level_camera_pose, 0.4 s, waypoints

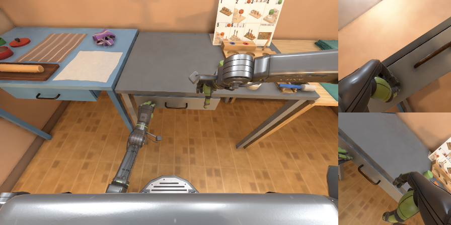R 143 393 358, 0 100 -6, -11 6 99, 74, tips 15 2 125, 24 91 126, 6 92 125, -10 40 66, -22 39 59. L -91 560 451, 21 42 88, -9 91 -41, 0, tips 14 -37 123, 19 -48 125, 6 -44 69, -10 -41 61, -22 -40 55. Base. Head 0 54. Camera 1309, 0 81 58, 100 0 0
R536598340500600494489506599074t500500500i500500500m500500500r500500500l500500500 L477640363521542588491591459000t500500500i500500500m500500500r500500500l500500500 B500500500 E500500

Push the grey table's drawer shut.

Rt500501500m500499500 L478640365521542588491591459000t500496499i500496501m500500501l500500501 E501500
